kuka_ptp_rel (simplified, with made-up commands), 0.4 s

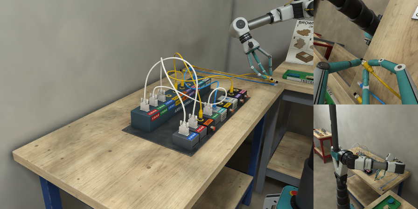R joints 88 51 -106 93 -64 99 -132, 352 -210 77, -63 8 -77, 76 -10 -64, 17, tips 0 -19 200, 11 6 202, -12 7 202. Torso joints 375. Base. Camera 40 1240 532, 51 -75 -41, -82 -57 0

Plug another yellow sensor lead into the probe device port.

PTP_REL {A1 6.61, A2 2.18, A3 2.37, A4 13.79, A5 -7.41, A6 -9.85, A7 24.24}
GRIP(2.3)
